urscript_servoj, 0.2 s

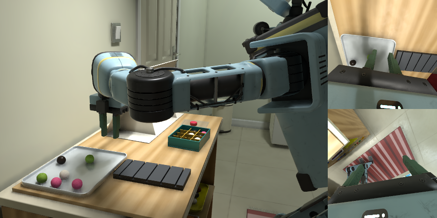R joints 148 83 -102 112 -81 104 -150, 401 -459 216, 0 -1 -100, 0 -100 1, 110. L joints 105 65 -75 96 85 -94 -45, 510 414 99, 0 0 -100, -97 -26 1, 33. Torso joints 386. Base. Camera -160 991 423, 60 -75 -27, -78 -63 2
servoj([2.5766, 1.4550, -1.7880, 1.9579, -1.4078, 1.8225, -2.6249]) # right
rq_move(0) # right
servoj([1.8404, 1.1396, -1.3016, 1.6784, 1.4902, -1.6442, -0.7829]) # left
rq_move(179) # left
set_torso([0.386])
set_base([0.000, 0.000, 0.0000])

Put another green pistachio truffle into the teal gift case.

servoj([2.5800, 1.4543, -1.7854, 1.9570, -1.4061, 1.8266, -2.6247]) # right
servoj([1.8763, 1.1515, -1.3558, 1.5378, 1.4889, -1.6093, -0.9300]) # left
set_torso([0.385])
set_base([0.000, 0.000, 0.0001])
